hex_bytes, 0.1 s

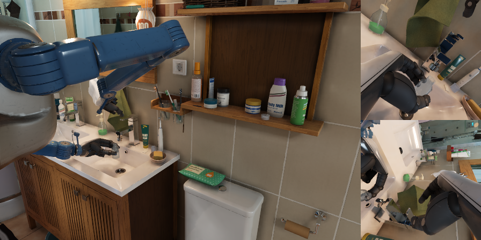R -361 450 1389, 40 72 57, -82 0 58, 25, tips 22 34 177, 22 100 178, 9 62 105, -14 57 94, -31 56 84. L -381 675 1356, 94 33 -1, -1 -1 -100, 34, tips 21 -39 176, 34 -94 177, 9 -94 177, -14 -61 80, -31 -59 73. Camera 1544, 0 33 94, 100 -1 0

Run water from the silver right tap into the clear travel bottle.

80281E8B6800800800CFF8008008008008008008008008008008008008008008007F378B83C800800800DBE800800800800800800800800800800800800800800800
